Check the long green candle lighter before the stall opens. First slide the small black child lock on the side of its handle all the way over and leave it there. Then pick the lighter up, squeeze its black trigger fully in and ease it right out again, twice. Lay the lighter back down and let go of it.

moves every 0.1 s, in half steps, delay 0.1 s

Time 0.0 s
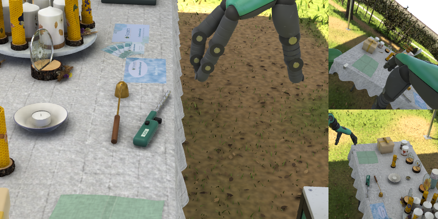C530 R537589435500600500400500501119t521486652i530630654m506630655

hold
R496502514501496502500
R488508533504488502500
R481516556507482502500
R473522572508476504500
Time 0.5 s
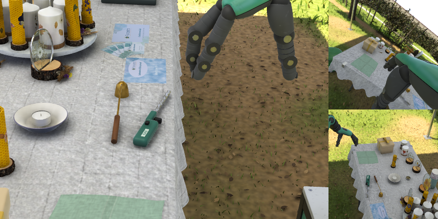C530 R535591440499600502400499494119t521486652i530630654m506630655

R470526582509472505500
R470528585509470505500
R472532584511470504500
R472536581511472504500
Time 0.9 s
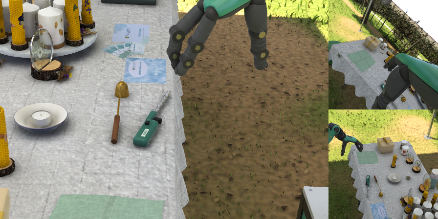C530 R527598461493599510405497470119t521486652i530630654m506630655

R471540579509472505500
R474544579511470507500
R474548577511470507500
R474552574509472505500
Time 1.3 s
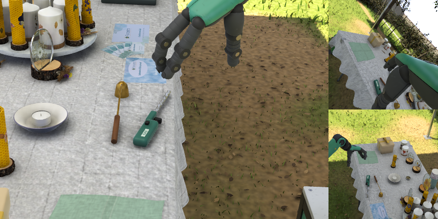C530 R521607479486598515414496448119t521486652i530630654m506630655

R476560570511472504500
R478562566512472506500
R480568562512472506500
R481574556509470505500
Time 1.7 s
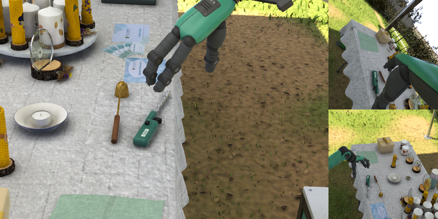C530 R515621494479596519428498431119t521486652i530630654m506630655

R486568544508474504500
R492556532508480504500
R495536517505488503500
R498514507
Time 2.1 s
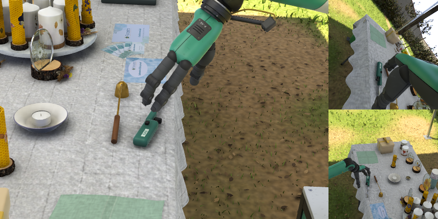C530 R513633501473594521439500420119t521486652i530630654m506630655

hold
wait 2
Ri499500500m500498500
Ri497500500m500476498
Ri494500500m500446482
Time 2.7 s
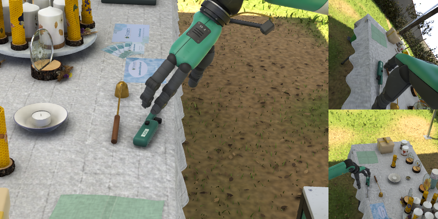C530 R513634502473594521440500420119t521486652i529630654m506628654

Ri493500499m502434454
Rm503454449
Rm502481465
hold
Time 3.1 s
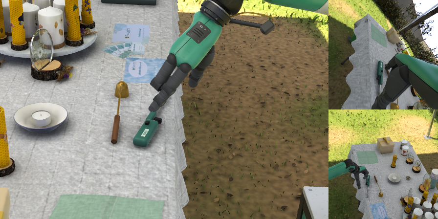C530 R513634502473594521440500420084t521486652i522626654m508556605

Rm500498492
Rm500500494
R496508501500502500500
R488520504500506500500
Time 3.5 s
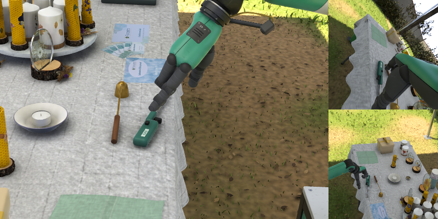C530 R512634502473594521440500420083t521486652i522626654m508554594

R488526504500506500500
R495526504500504500500
R498524501
R500524500
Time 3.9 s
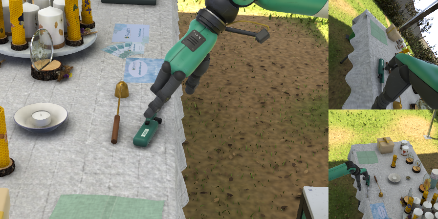C530 R511640503474594522437500423083t521486652i522626654m508555593

R501516502
R505510509i500505498
R505508516i501505498
R506508518i501505499
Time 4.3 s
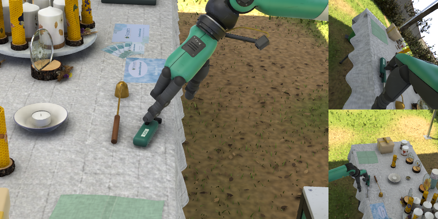C530 R511642503473594521437499422084t521486652i521627653m508555593

R506508518
R505506516i501502499
R503496513
R501484507i500497502
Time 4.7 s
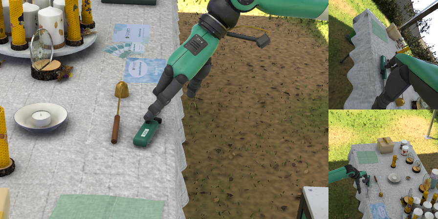C530 R512642506473594521437499422088t521486652i522634651m508555593

R499472498i500497502
R497460490
R498466491
hold
